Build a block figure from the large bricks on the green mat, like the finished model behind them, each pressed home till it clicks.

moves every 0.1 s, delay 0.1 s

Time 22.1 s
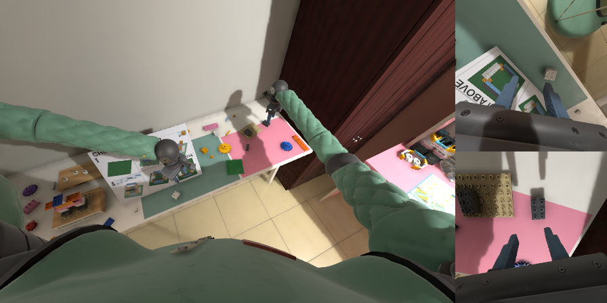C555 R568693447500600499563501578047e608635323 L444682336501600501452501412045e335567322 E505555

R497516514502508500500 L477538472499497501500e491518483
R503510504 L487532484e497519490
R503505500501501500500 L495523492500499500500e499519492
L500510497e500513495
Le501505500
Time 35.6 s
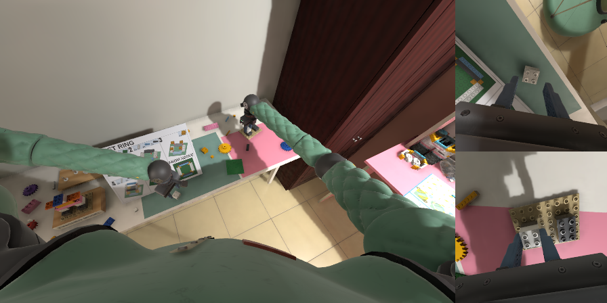C555 R533704433500600500576500565030e599638326 L435698327500600500455500411045e330578312 E505555

R501508498500500500500
hold
R501507498 L501500500
R501503498 L500507500
R501499498 L500516499
R501498498 L500521498
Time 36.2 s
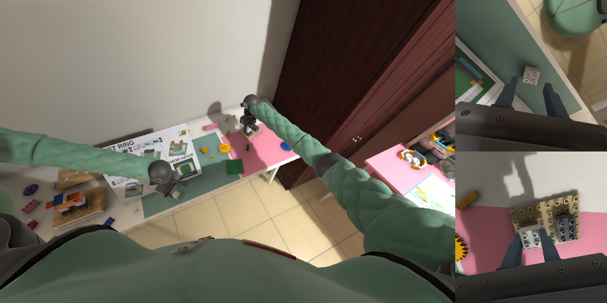C555 R532704433500600500576500565030e599638326 L435700327500600500455500411045e330578313 E505555

L500522498
R501498498 L501517498
R501498498500500500515 L501510498500500500460
L501504499500500500460
L501500499500500500460
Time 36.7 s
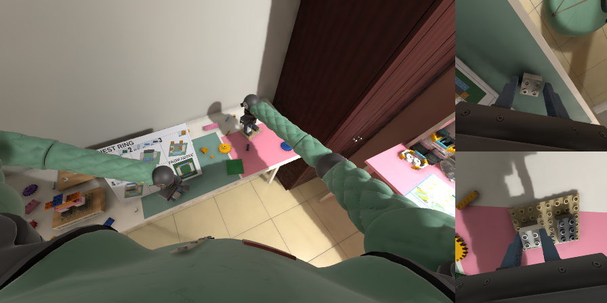C555 R533704432500600500576500565030e600638325 L435710326500600500455500411044e332583313 E505555

L501499499500500500490
R501497499 L501498499500500500490
R501491499 L501491499501500500490
R503482499 L502481500
R513471496500501500500 L505464504500501500500e496482502
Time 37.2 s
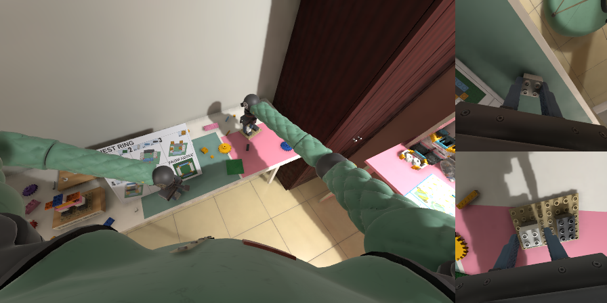C555 R533703432500600500576500565045e600638325 L435709326500600500455500411030e332583313 E505555

R528466492500503500500 L510452510e499477507
R546469489500504500500e530496490 L521446520500502501500e506478517
R556479486500505501500 L530451528500503501500e515483527
R562488484500506501500 L537458536500504500500e524486536
R562492485500506500500 L540467541500504500500e530490540
